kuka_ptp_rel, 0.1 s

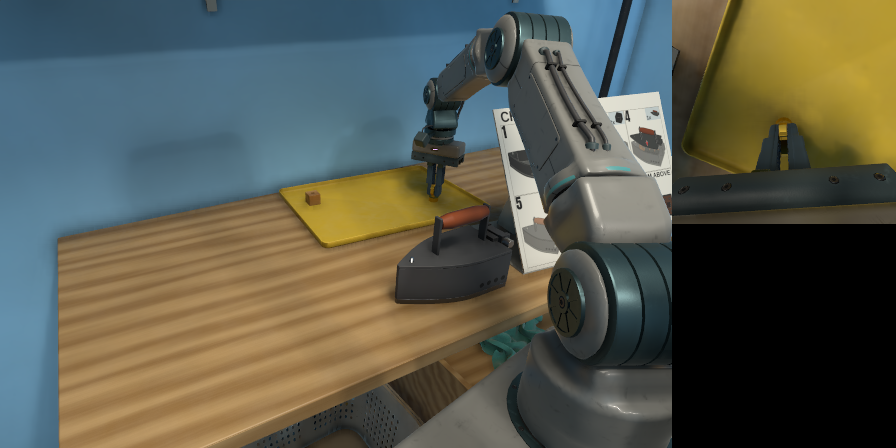R joints 38 56 7 62 -6 63 -140, 604 -374 32, -1 1 -100, 95 33 -1, 7. Torso joints 468. Base. Camera -49 436 467, 70 -55 -46, -62 -79 0

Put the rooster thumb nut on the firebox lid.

PTP_REL {A1 0.01, A2 -0.22, A3 0.02, A4 -0.02, A5 0.01, A6 0.23, A7 -0.01}
GRIP(0.2)
